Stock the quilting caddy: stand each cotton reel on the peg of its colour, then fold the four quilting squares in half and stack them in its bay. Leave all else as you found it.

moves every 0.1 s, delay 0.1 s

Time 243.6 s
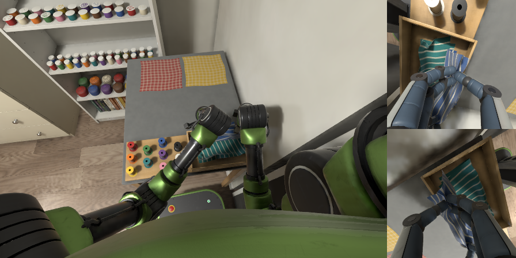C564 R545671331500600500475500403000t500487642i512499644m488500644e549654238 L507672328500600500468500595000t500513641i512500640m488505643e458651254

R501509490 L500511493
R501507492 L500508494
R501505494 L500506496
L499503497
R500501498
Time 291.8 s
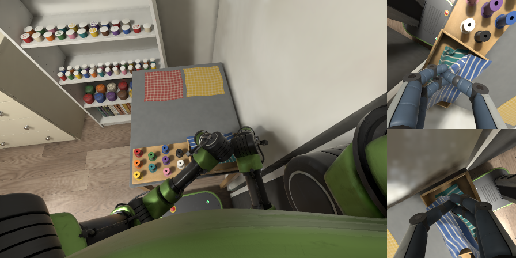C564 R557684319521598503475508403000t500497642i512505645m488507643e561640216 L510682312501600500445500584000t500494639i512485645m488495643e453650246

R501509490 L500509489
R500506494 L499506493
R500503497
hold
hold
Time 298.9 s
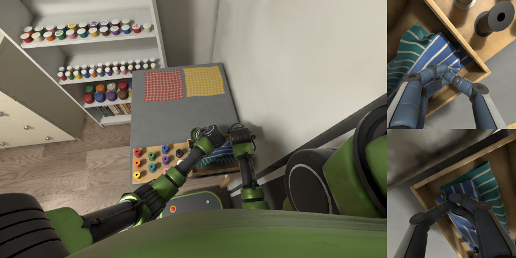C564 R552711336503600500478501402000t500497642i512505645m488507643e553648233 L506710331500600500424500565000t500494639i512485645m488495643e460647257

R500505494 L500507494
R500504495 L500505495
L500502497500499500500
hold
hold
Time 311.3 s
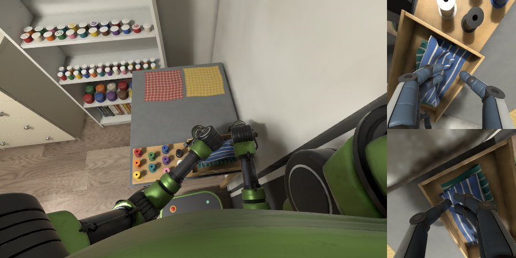C564 R552703336505600500478501402001t500493646i512511647m488511647e553648233 L507699329500600500451500587030t500524645i512477647m488477646e455649251

R501515499i500494500m500494500 L504510496500514500500
R500515499t500505498i500497499m500497499 L504509496500515500500
R500514499t500512494i500491496m500491496 L503509496501514500500
R500513500t500516491i500489494m500488494 L503508496501513499500
R500511499t500521487i500483491m500483491 L502507496500510499500
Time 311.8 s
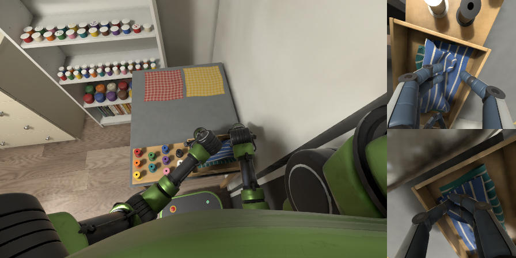C564 R552710336505600500478501402000t500498644i512504646m488504646e553648233 L509704327500600500471500596030t500524645i512477647m488477646e453650249

R500508499t500516490i500487493m500486493 L502505497500508500500
R500505499t500511494i500491496m500491495 L501504498500506500500
Rt500503498i500497498m500497498
Rt500497501i500502500m500501500
Rm500501500
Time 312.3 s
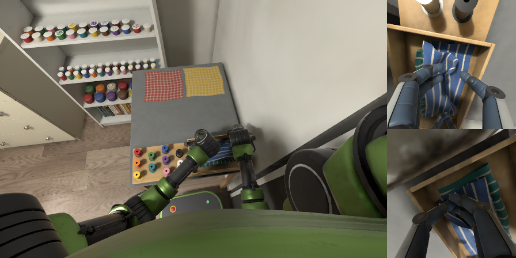C564 R552712336505600500478501402000t500498643i512505645m488504646e553648233 L509705327500600500479500598030t500524645i512477647m488477646e452650248

Ri500501500
hold
R499500499
hold
R499501499
R500501499
R500502499i500499500
hold
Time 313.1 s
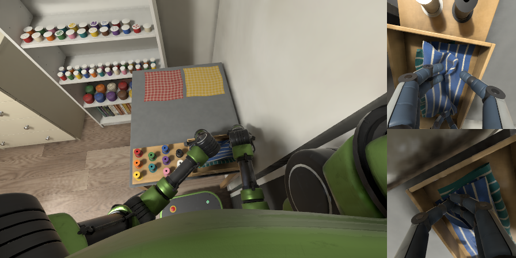C564 R552713336505600500478501402000t500497644i512506646m488505646e553648233 L509705327500600500479500598030t500524645i512477647m488477646e452650248

R500502499
hold
R500502499
hold
hold
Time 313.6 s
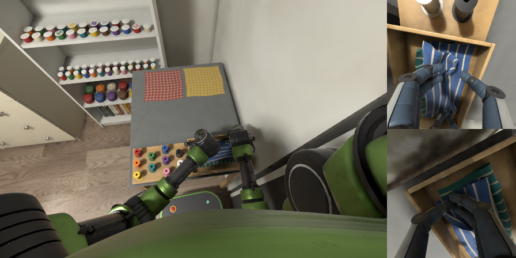C564 R552714336505600500478501402000t500497644i512505646m488505646e553648233 L509705327500600500479500598030t500524645i512477647m488477646e452650248

hold
Rt500501500
Rm500499500
hold
Ri500499500 Lt500498500i500502500m500501500
R499500499 L499501499t500492498i500506499m500506499
L499504499t500496499i500503499m500503499
R500501499 L499506499t500501500i500499500m500500501
L499509500500499500500t500504501i500498501m500498501
L500510500
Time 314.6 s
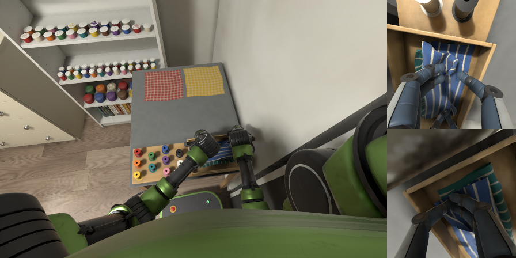C564 R552714336505600500478501402000t500497644i512505646m488505646e553648233 L509707327500600500479500598023t500520644i512480646m488480646e452650248

Rt500501500 L500511500
R499500499 L500510499
R499501499 L499509499
L499507499
Rt500507497i500495498m500495498
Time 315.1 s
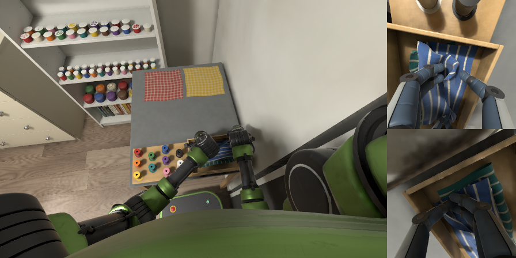C564 R552714336505600500478501402000t500497644i512505646m488505646e553648233 L509711327500600500478500598027t500523645i512478647m488479647e452650248

Rt500518490i500486493m500486493 L499502499
R500500499t500527481i500478487m500478487
R500501499t500526481i500478487m500477487 Lt500497500i500505500m500504500
Rt500524483m500479488 Lt500496500i500506500m500505500
Ri500481489 Lt500496500m500505500
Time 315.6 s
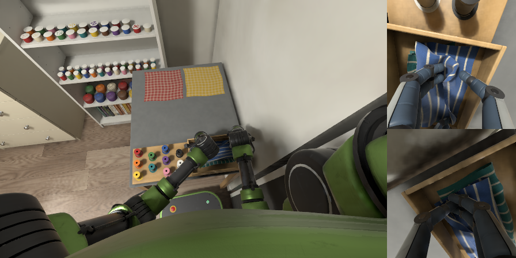C564 R553715336505600500478501402000t500504641i512502644m488502644e553648233 L509712327500600500479500598025t500522645i512480647m488480647e452650248

Lt500496501i500506500m500505500
R500500499t500521485 Lt500496501i500506500m500505500
R500501499 Lt500495500i500506500m500505500
Lt500494500i500506500m500505500
Lt500494500i500506500m500505500
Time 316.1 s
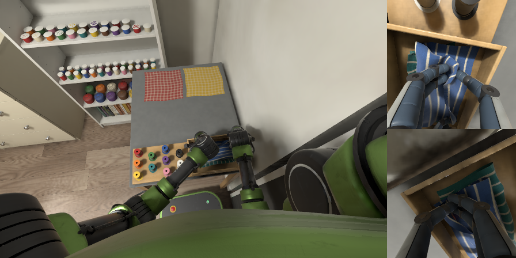C564 R553715336505600500478501402000t500504641i512502644m488502644e553648234 L509712327500600500479500598011t500515646i512489647m488487647e452650248

Lt500494500i500506500m500506500
R499501499 Lt500494500i500506500m500506500
Lt500494500i500506500m500506500
Lt500494499i500506499m500506499
Lt500497499m500507499
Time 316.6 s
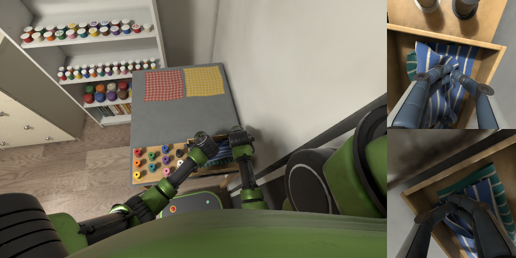C564 R553716336505600500478501402000t500504641i512502644m488501644e553648234 L509712327500600500479500598000t500510647i512495648m488493648e452650248

Lt500485493i500512494m500512495
Lt500474485i500521489m500521489
R500501499 Lt500465476i500528483m500527483
Lt500466477
Lt500468479
Lm500525485
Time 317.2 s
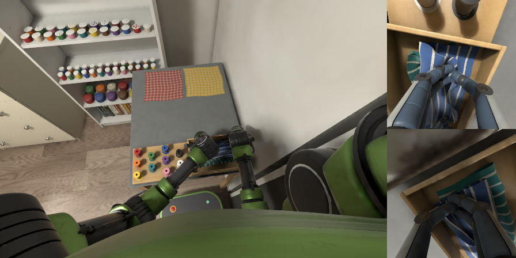C564 R553716336505600501478502402000t500504641i512502644m488501644e553648234 L509712327500600500479500598000t500506645i512497647m488496647e453650248

hold
hold
hold
hold
R500501499500500499500
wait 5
L499499500500498500500
L498499500500496500500
L497498500500494500500
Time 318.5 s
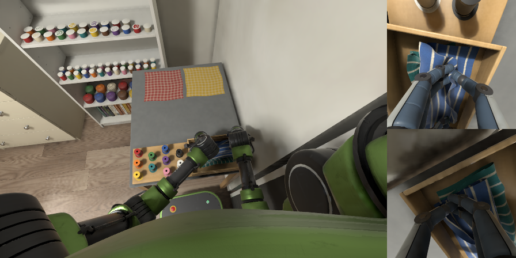C564 R553716336505600501478502402000t500504641i512502644m488501644e553648234 L509712327500600500478500598000t500506645i512497647m488496647e453650248

L496496501501491500500
L494495501501489500500
L493494501500487500500
L493495501500486500500
L493495502500486501500
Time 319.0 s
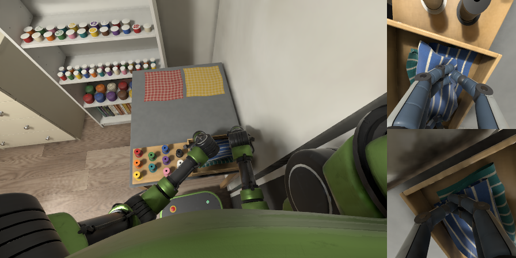C564 R553716336505600501478502402000t500504641i512502644m488501644e553648234 L507711328500600500466500594000t500506645i512497647m488496647e453650249

L492496502500486501500
L492497503500486501500
L492498503500486500500
L492498504500486500500
L492499504500486501500
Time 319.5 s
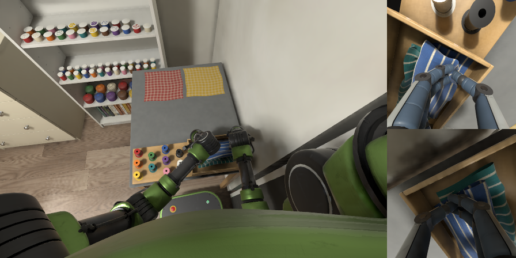C564 R552716336505600501478502402000t500504641i512502644m488501644e553648234 L504709329500600500447500585000t500506645i512497647m488496647e455649251

L492500504500485501500
L492501504500485501500
L491501504500486500500
L492501504500487500500
L492501504500488500500
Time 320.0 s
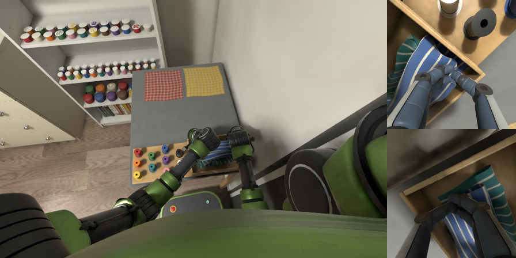C564 R552716336505600501478502402000t500504641i512502644m488501644e553648234 L502709331500600500431500573000t500506645i512497647m488496647e457648254

L494501503500490501500
L495500502500493501500
hold
L498500500500498500500
hold
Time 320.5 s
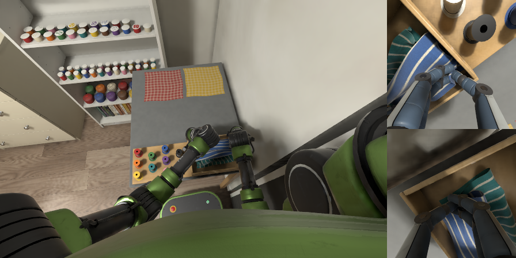C564 R553716336505600501478502402000t500504641i512502644m488500644e553648234 L500710332499600500424499565000t500506645i512497647m488496647e457648255

hold
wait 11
L500500498
L501501497
L502503496
L502503495
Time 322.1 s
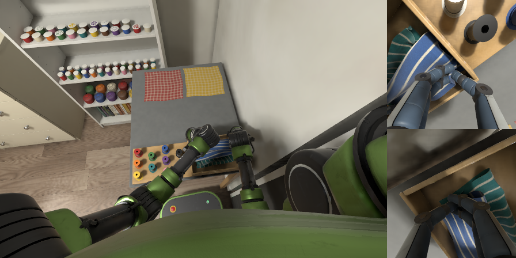C564 R553716336505600501478502402000t500504641i512502644m488500643e553648234 L500710332500600500423500564000t500506645i512497647m488496647e458648256

L503503495
L503503495t500470480i500526484
Lt500479486i500518489m500516490
Lt500497496i500501496m500501497
Lt500510500i500488499m500489500
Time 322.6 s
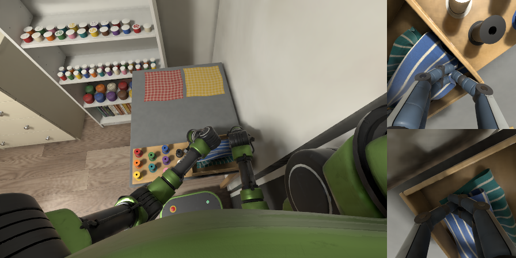C564 R553716336505600501478502402000t500504641i512502644m488500643e553648234 L501712331500600500423499564000t500506645i512496647m488496646e458648255

Lt500512501i500486500m500487501
Lt500513502i500486501m500487501
Lt500506502i500493501m500494501
Li500498500
Lt500501500i500499500m500499500
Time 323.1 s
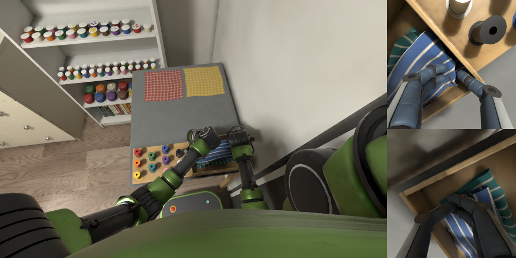C564 R553716336505600501478502402000t500504641i512502644m488500643e553648234 L501712331500600500423500564020t500519646i512482646m488482647e458648255

L500497499
L500494499t500503499i500497500m500497499
L500490499t500503500i500497500m500497500
L499487499t500504500i500496500m500496500
L499483499t500504500i500496500m500496500
L499480499t500504500i500496500m500496500
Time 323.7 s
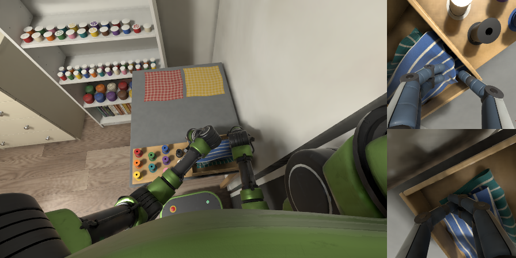C564 R553716336505600501478502402000t500504641i512502644m488500643e553648234 L501708331500600500423500564028t500523645i512478647m488478646e458648255

L500475500t500503500i500497500m500497500
R500501499 L500472499
L500470499
L500470499m500499500
L500474499
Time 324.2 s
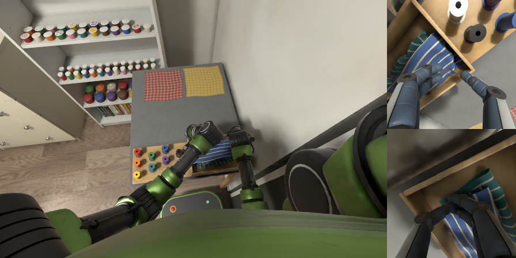C564 R553716336505600501478502402000t500504641i512502644m488500643e553648234 L501698331500600500423499564034t500526645i512475647m488475646e458648255

L500479499
L500487499
hold
hold
hold
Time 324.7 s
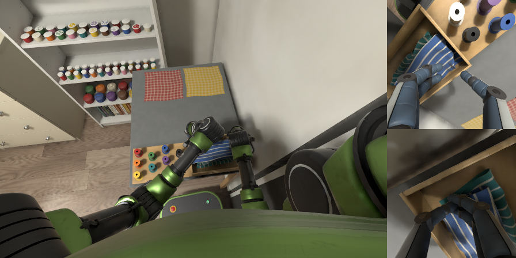C564 R553716336505600501478502402000t500504641i512502644m488500643e553648234 L501692331500600500423500564034t500526645i512475647m488475647e458648256

hold
hold
hold
hold
hold
L499499499
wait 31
R500501499500500499500
R501501499500500498500
R502501499500500497500
R503501499501500496500
R504501499501500495500
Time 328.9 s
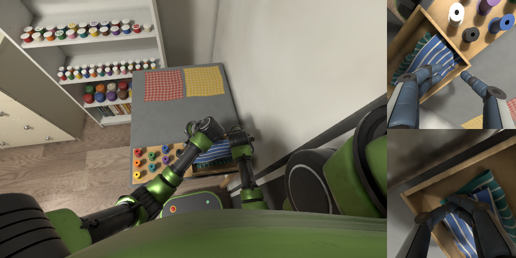C564 R553716336507600501479502402000t500504641i512502644m488500643e553648234 L501692331500600500423500564034t500526645i512475647m488475647e458648256

R504500499501500495500
R505500499501500494500
R505500498500501494500
R505500498500500494500
R504500499501500495500
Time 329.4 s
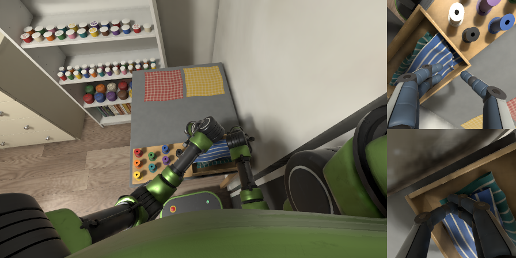C564 R555716337514599502479505402000t500504641i512502644m488500643e554648234 L501692331500600500423500564034t500526645i512475647m488475647e458648255

R504501499501500496500
R503500499501500496500
hold
hold
hold
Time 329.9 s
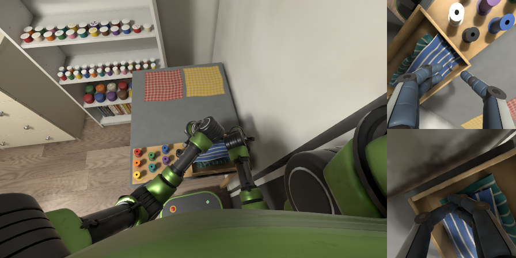C564 R556715337519598503479507402000t500504641i512502644m488499643e555648234 L501692331500600500423500564034t500526645i512475647m488475647e458648255

hold
hold
R500497499
R500492499
R499485498500501501500
R498478498
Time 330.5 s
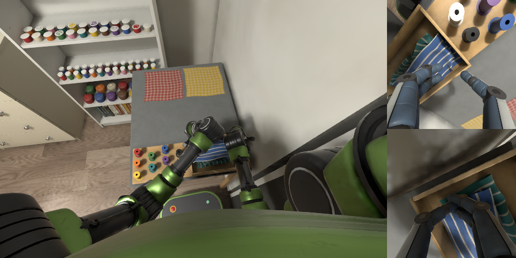C564 R556714337520598503479507403000t500504641i512502644m488500643e555648233 L501692331500600500423500564034t500526645i512475647m488475647e458648255

R496472498499501503500
R493468498499500505500
R491467498499500506500t500517487i500483490m500485491
R489467498499500507500t500513490i500487493m500489494
R488469498499500507500t500508494i500491496m500493497
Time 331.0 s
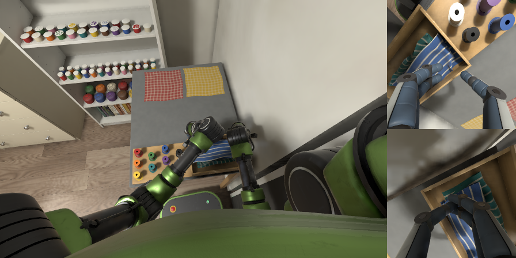C564 R554703336514599502478505403000t500504641i512502644m488500643e554647232 L501692331500600500423500564034t500526645i512475647m488475647e458648255

R489472498499500506500t500503497i500495498m500497499
R491478499499500505500t500498500i500501500m500502501
R493483499499500504500t500494502i500504502m500506502
Rt500494502i500504502
Rm500505502
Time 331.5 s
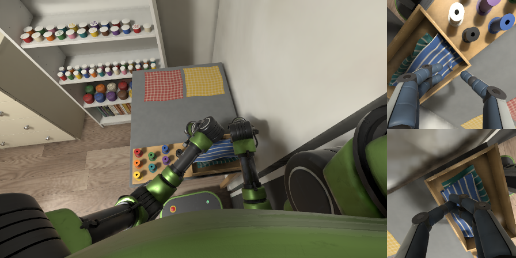C564 R550694336507600501478502403000t500500641i512504645m488502645e554648233 L501692331500600500423500564034t500526645i512475647m488475647e458648255

Ri500503501m500505502
Rt500494502i500503501
hold
Rm500506502
R499498502501500500500t500494502i500504501 L500501500500499499500t500495500i500505500m500505500
R498497508502499500500 L500503501
R496496518503499501500t500494502 L501506501500498499500
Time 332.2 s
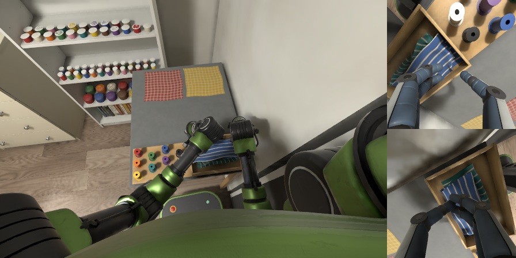C564 R550693336506600501478502403000t500499641i512505646m488502645e554648234 L501692331500600500423500564030t500524645i512477647m488477647e458648255

R495495528504499501500t500494502m500507503 L501509502500497500500t500492498i500506499m500506499
R493494538505499501500 L501510501500496500500t500499500i500501500m500501500
R492492547507498501500i500499500 L501509501500495500500
R491491552508498502500t500510495i500491496m500492496 L500508501500494500500t500503501
R491490554508498502500t500494502i500499501m500499500 L500507501500493500500
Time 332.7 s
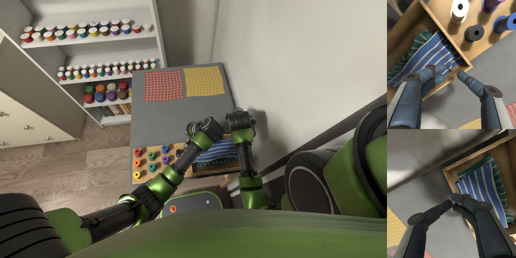C564 R548691350505600507479508402000t500493643i512507646m488508647e553650243 L502696332500600500420500560022t500520645i512481646m488481646e459648256

R490490555508498502500t500495502i500499501m500499500 L500507501500492500500
R490490555508498502500 L501507501500492500500
R490490556509498502500t500498502 L501507501500493500500
R491490555509498502500m500499500 L501508500500493500500
R491490556509498502500 L501509500500493500500
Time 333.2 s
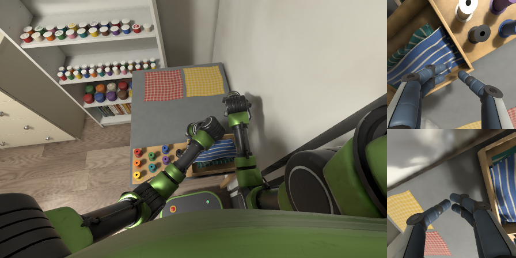C564 R544687373501598518482518403000t500490644i512505647m488506647e550651260 L502699332500600500414500551023t500521645i512481646m488480646e460647258

R490490555509498502500t500502500i500499500 L501509500500492500500
R490490556508498502500t500503500m500499500 L501509501500493499500
R490490555508498502500m500499500 L501509501500493499500
R490490555508498502500t500502500i500499500 L500509501500493500500
R490491555509498502500t500511494i500489495m500489495 L500510501500492500500
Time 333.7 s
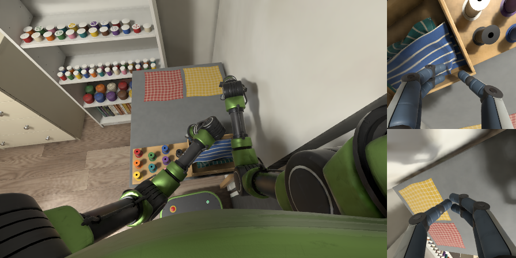C564 R540684396498596529484528405000t500492645i512505647m488505647e548649277 L503703333501600500409501542023t500521645i512481646m488480646e462646260

R490491553509498502500t500522487i500481490m500480490 L500509501500493500500
R491491549508498502500t500527482i500476486m500476486 L501508501500493500500
R493492541507499501500t500520488i500483490m500482490 L501507501501494500500
R494493531505499501500t500511493i500489494m500489494 L500505500
R496495521t500504497i500495497m500495497 L500504499500497500500
